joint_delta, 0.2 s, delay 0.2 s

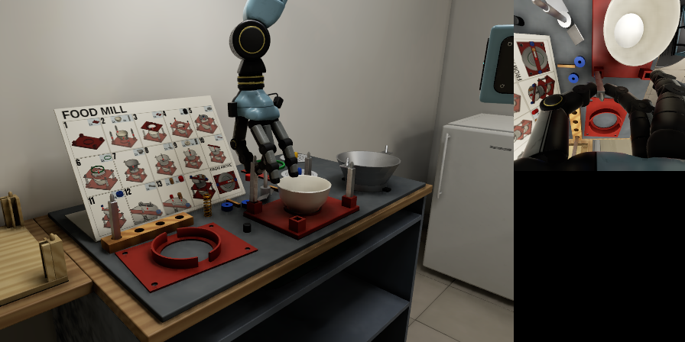R joints 26 49 27 117 -49 28 -124, 610 -31 142, -4 0 -100, -96 29 4, 7, tips 0 -15 174, 30 94 176, 0 15 177, -30 95 176. Torso joints 687. Base. Camera 175 722 393, 47 -83 -29, -87 -50 0

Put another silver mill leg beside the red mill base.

R500500499503499498500493t500518492i500500500m500470485r500500500 B500500500
